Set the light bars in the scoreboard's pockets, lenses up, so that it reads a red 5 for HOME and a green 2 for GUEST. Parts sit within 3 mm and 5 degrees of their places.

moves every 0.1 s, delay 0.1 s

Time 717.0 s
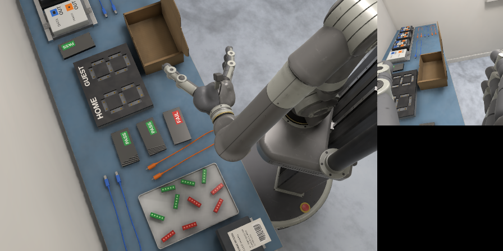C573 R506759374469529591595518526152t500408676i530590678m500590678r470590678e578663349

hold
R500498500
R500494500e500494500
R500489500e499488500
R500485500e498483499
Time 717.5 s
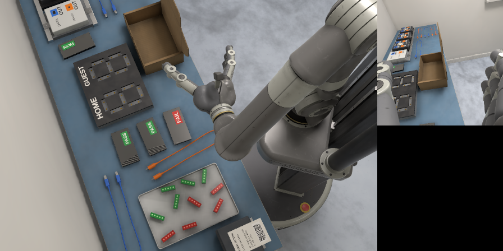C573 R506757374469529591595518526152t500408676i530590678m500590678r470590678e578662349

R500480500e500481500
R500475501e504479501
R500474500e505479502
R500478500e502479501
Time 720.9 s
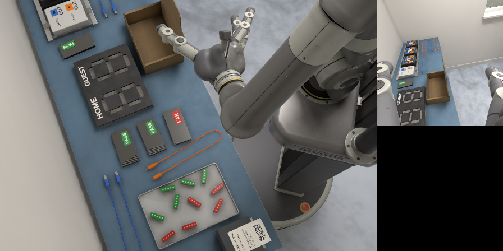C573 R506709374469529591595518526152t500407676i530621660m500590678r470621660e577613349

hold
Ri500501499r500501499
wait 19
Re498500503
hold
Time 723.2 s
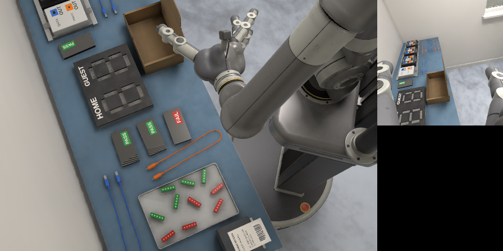C573 R506709374469529591595518526152t500407676i530624657m500590678r470624657e577613349

hold
hold
hold
Re498500503
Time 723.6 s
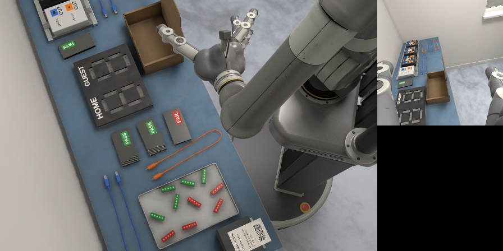C573 R506709374469529591595518526152t500407676i530624657m500590678r470624657e577613349

hold
hold
R500503497500499499500t500502500m500498500
R499508493499498499500t500511500m500489500
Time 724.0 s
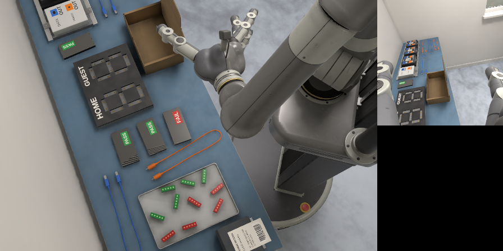C573 R506709374469529590595517527152t500407676i530624657m500590678r470624657e577613349

R498513489499497498500t500512500m500488500e500501479
R497517486499496497500t500510499m500490499e502502470
R495523479498494496500t500508499m500490499e505505460
R494529473497492495500t500507500m500489500e506507453
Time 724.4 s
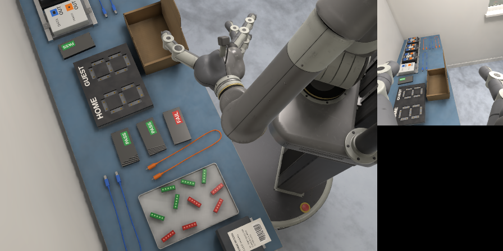C573 R505714371467531589594515530133t500420676i530624657m500576678r470624657e576614342

R493531469496490494500t500507500m500488500e507508454
R494528472496491494500t500507500m500488500e504507467
R495525479496492494500t500507500m500488500e500506481
R495524482495492494500t500508499m500488500e499505486
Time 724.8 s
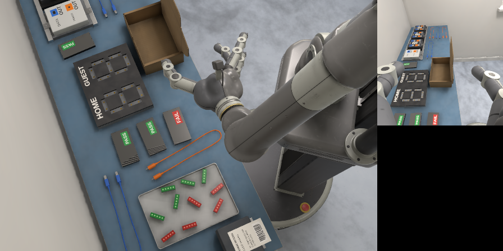C573 R502726359459537584591509541110t500429676i530624657m500561678r470624657e577618324

R496524481495491493500t500508499m500488500
R496524479496491493500t500509500m500488500
R496524481496491494500t500509500m500488500
R496524482496491494500t500510500m500490500
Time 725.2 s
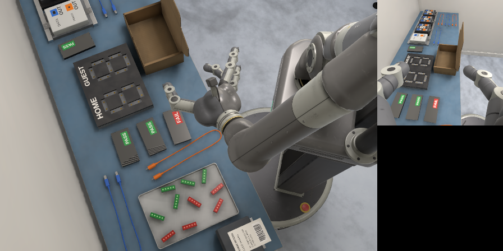C573 R500736351453544577586504550089t500436676i530624657m500549678r470624657e577620319

R498524482496491493500t500510500m500495500
R498524482496491493500t500510500m500497500
R498524483496491494500t500511500m500498500
R499524484496491494500t500512500
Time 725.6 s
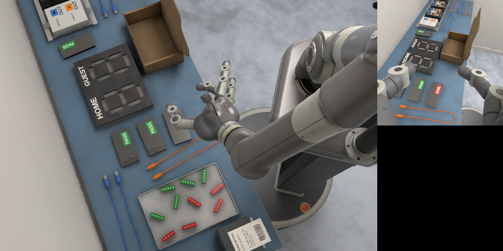C573 R499749342448553567578498563068t500449676i530624657m500540678r470624657e575623311

R500523485496491493500t500502500i500499501m500494499r500499501
R500523485496490493500t500508498i500495505m500483496r500495505
R501524485496491494500t500502500i500501500m500499500r500501500e499507489
R501524485496491493500t500504500m500506501e499508488
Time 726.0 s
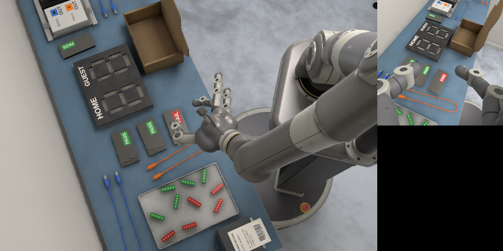C573 R499760335444561556568494573049t500457675i530622659m500529676r470622659e574627305

R502524485496491493500i500502498r500502498
R503524487496491494500
R503525487496491494500
R503525486496491493500i500503497r500503497
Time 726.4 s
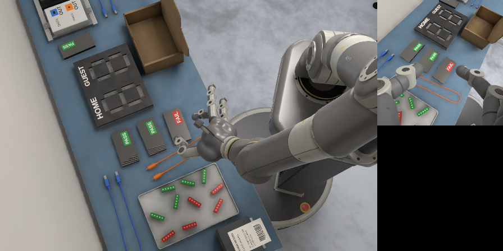C573 R500771328444569545557493582055t500459676i530622659m500538678r470622659e573631299

R504526486496491493500
R504526487496491494500
R505526488496491494500
R506527488497491493500
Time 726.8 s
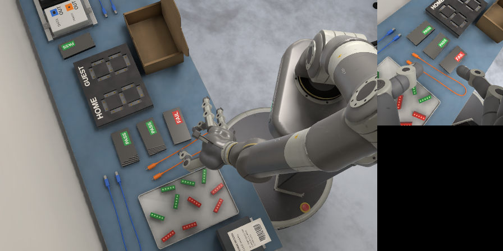C573 R501783322445576534544492589055t500459676i530622659m500538678r470622659e571638291

R507528488497491493500
R507528488496491494500
R507528489496491494500
R507528490496492494500
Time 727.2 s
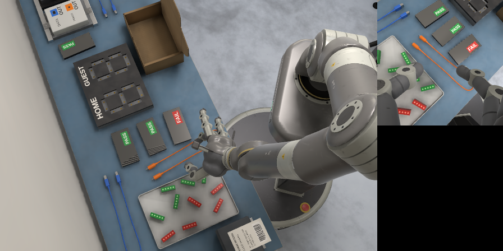C573 R504794317448582525533492594055t500460676i530622659m500538678r470622659e565643287

R507528490496492494500
R508528490497492495500
R508529491497492495500
R508529492497493495500e474523495
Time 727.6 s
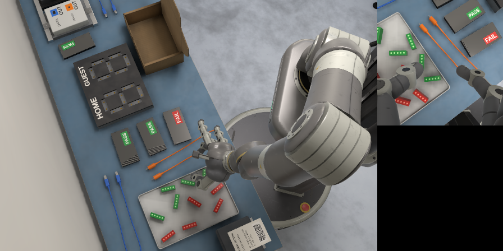C573 R508809312453587514519494598055t500460676i530622659m500538678r470622659e547653285

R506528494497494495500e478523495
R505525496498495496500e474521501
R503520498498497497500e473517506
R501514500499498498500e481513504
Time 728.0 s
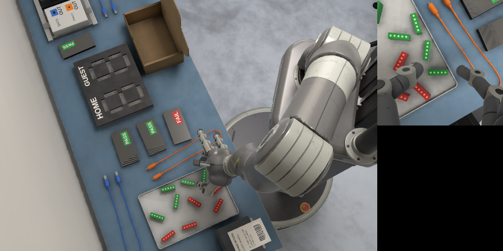C573 R511821309458591508511496599055t500460676i530622659m500538678r470622659e537662285

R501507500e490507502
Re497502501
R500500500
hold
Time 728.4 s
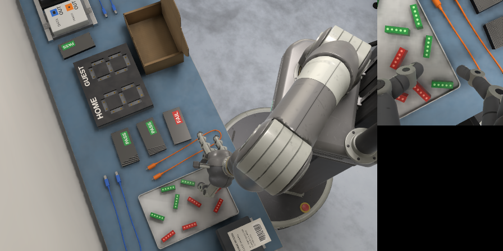C573 R511824309459591507509497600055t500460676i530622659m500538678r470622659e535664285

hold
hold
R503498501499500498500
R506497502499501495500e488490516
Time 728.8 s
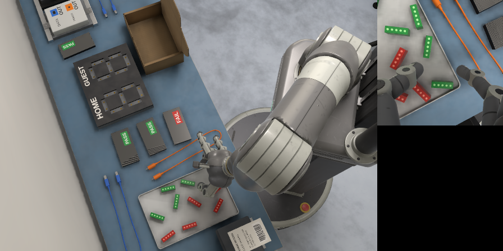C573 R512823309460592506509497600055t500460676i530622659m500538678r470622659e534663286

R508498502499503491500e480487526
R511500502498504488500e475487533
R511502501498503486500e473490535
R510505502498503486500e473495533
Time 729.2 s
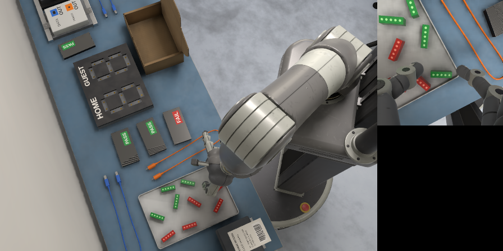C573 R516824310476597506514497599055t500460676i530622659m500538678r470622659e524658298

R507508501498503489500e476502526
R504510500498502492500
R502507500
hold
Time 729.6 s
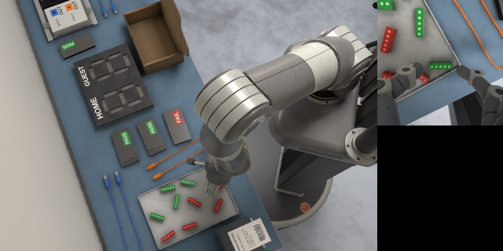C573 R519827310488599504517498599055t500460676i530622659m500538678r470622659e517660305

hold
hold
R500504501499501496500
R500508502499501492500
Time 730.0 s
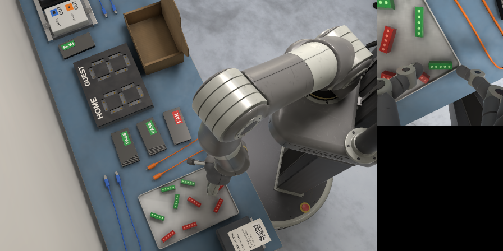C573 R519828310490599504517498599055t500460676i530622659m500538678r470622659e515661307

R499510503499500492500e484508516
R499510502499500494500
R500509501
R500507500
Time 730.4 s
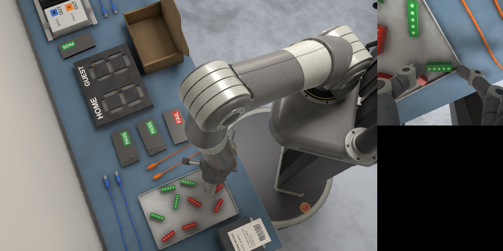C573 R519832311499600503517497598055t500460676i530622659m500538678r470622659e510665312

R501504500
hold
hold
R499500500e496501507
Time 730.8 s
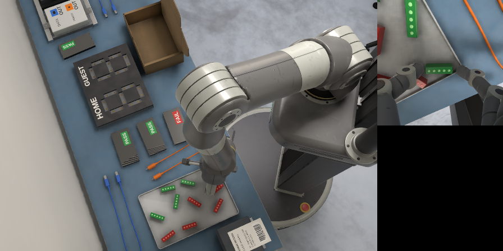C573 R519833311499600503517497598055t500460676i530622659m500538678r470622659e509666312

R499501500e494502509
Re497502505
hold
hold
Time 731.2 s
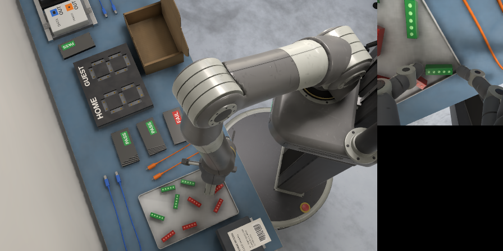C573 R519834311499600503517497598055t500460676i530622659m500538678r470622659e508666314

hold
Rt500504500i500503498m500496500r500503498
Rt500505500
Rm500496500
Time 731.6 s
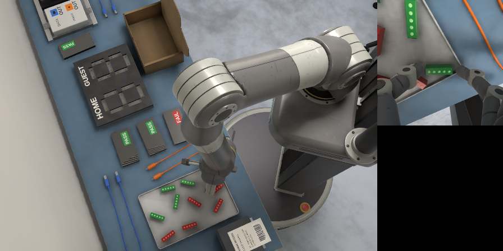C573 R519834311499600503517497598052t500461676i530623658m500537678r470623658e508666314

Rt500505500m500496500
Rt500505500m500496500
Rt500505500m500496500
Rt500501500i500499501r500499501
Rt500504499i500495504m500492498r500495504
Rt500507498i500493506m500488497r500493506
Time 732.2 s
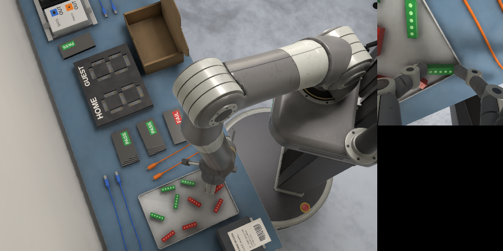C573 R519833311499600503517497598044t500466676i530624657m500533678r470624657e508666314

Ri500492506r500492506
R500499500t500508498i500492506m500488497r500492506
R500496500i500492506r500492506
R500491501i500492505r500492505
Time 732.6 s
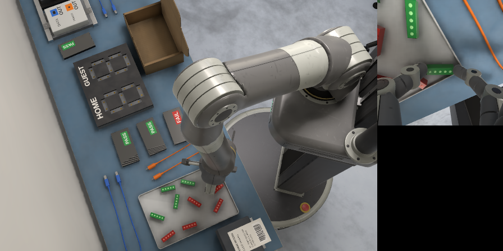C573 R519833311499600503517497598043t500466676i530616664m500532678r470616664e508666314

R498484503i500492505m500488497r500492505
R495478508500499500500i500492505r500492505
R487476518500497500500i500492505r500492505
R479478529500496500500i500492504r500492504e503477527
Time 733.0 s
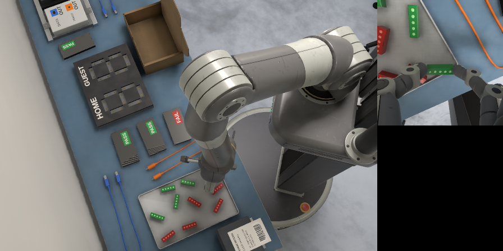C573 R517825313499600503516498599042t500466676i530605671m500532678r470605671e512656318

R473483538500496500500i500492504r500492504e498482534
R470487542500495499500e497487534
R468490543500494499500
R467492543500493500500
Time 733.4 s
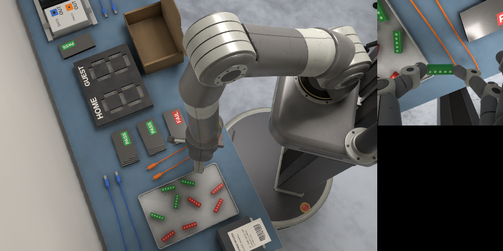C573 R505818330499600502508498600042t500466676i530596675m500532678r470596675e511650333

R468493544501493500500
R468494544501493500500
R467494544500493501500e495501521
R467495544500493501500e495503518
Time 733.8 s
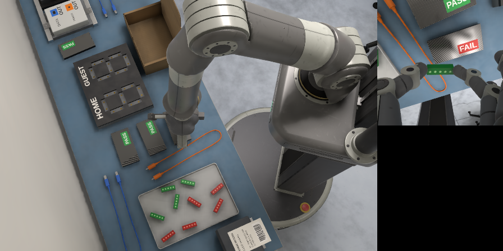C573 R492815347499600503499497600042t500466676i530596676m500532678r470596676e510649341

R468495544501493500500e494505516
R468496544501493500500e494507517
R467496543500493500500e493508520
R468496544500492500500e493509521
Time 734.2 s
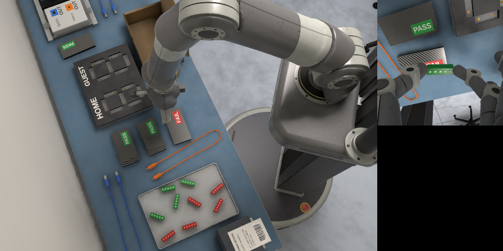C573 R475813369498600502486497599042t500466676i530596676m500532678r470596676e506652352

R468496544500492501500e492510522
R467497544500493501500
R467498544501494500500e490517516
R467499544501494500500e490519515
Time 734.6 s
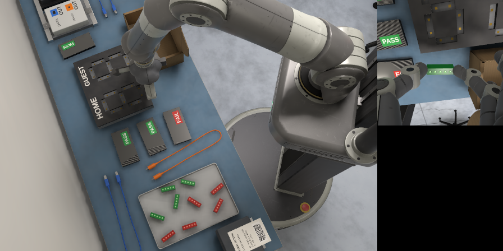C573 R462812386498600502476498597042t500466676i530596676m500532678r470596676e503656359

R468500543500494501500e490521520
R469503543500494501500
R471508540500495501500
R475512533501496501500
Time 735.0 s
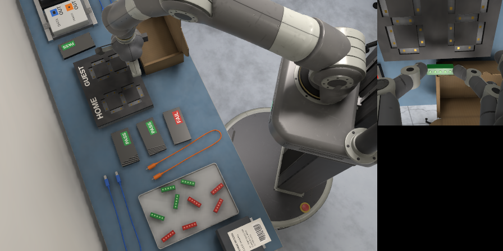C573 R446812407498600502466498594042t500466676i530596676m500532678r470596676e498669370

R484517521501497501500
R492518511
R497512504
R499504501500500501500
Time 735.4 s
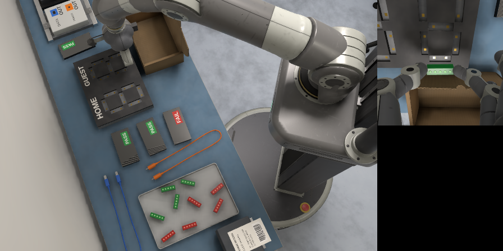C573 R440820416498600502462498593042t500466676i530596676m500532678r470596676e495678375

hold
hold
R500503499
R500507498
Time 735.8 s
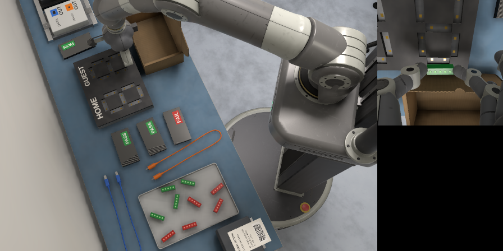C573 R440820416497600502462497593042t500466676i530596676m500532678r470596676e495678375

R500509498500501500500
R500509498
R500509499
R500508499
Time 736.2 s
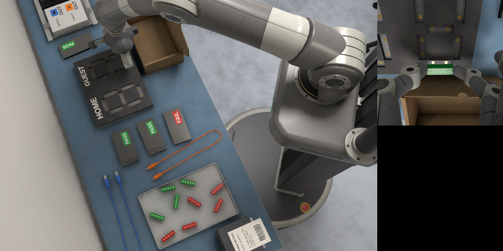C573 R440824415497600502463497593042t500466676i530596676m500532678r470596676e494681375

R500508500
R500506500
R500503500
hold
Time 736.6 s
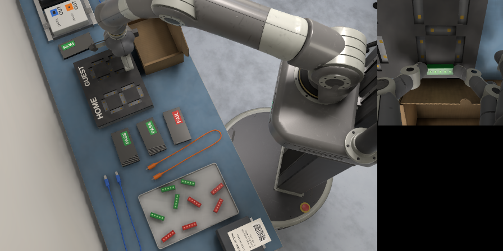C573 R440827415497600502463497593042t500466676i530596676m500532678r470596676e493683375

hold
Rt500506499i500499500m500491498r500499500
Rt500502500m500497500
Rt500499500i500501500m500501500r500501500
Rt500498500i500501500m500502500r500501500
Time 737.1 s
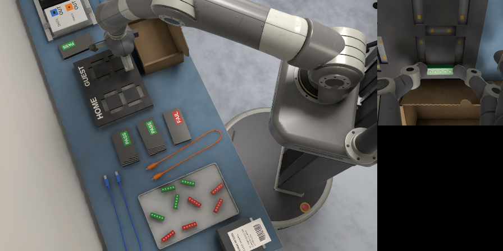C573 R440827415497600502463497593043t500466676i530595676m500532678r470595676e493683375

Rt500497500m500503500
Rt500496500m500504500
Rt500495500i500514492r500514492
Ri500517490m500503500r500517490
